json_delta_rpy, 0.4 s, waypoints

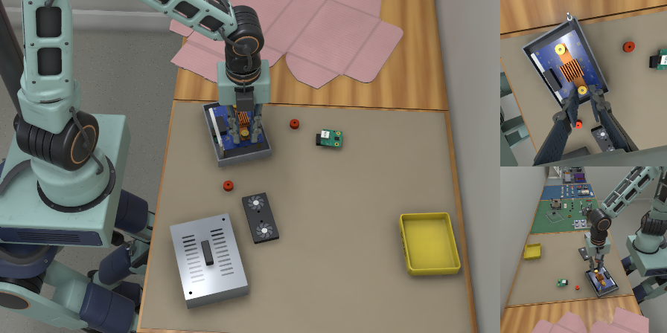R 347 133 62, 0 0 -100, 99 11 0, 21. Base. Camera 417 -712 1176, -4 56 -82, 100 6 -1

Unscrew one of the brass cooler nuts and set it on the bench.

{"arm": {"position": {"x": -4.9, "y": 1.1, "z": -0.1}, "rotation": {"roll": 0.1, "pitch": 0.0, "yaw": -37.7}, "grip": 0.00}, "base": {"forward": -0.1, "left": 0.0, "turn_left": 0.0}}
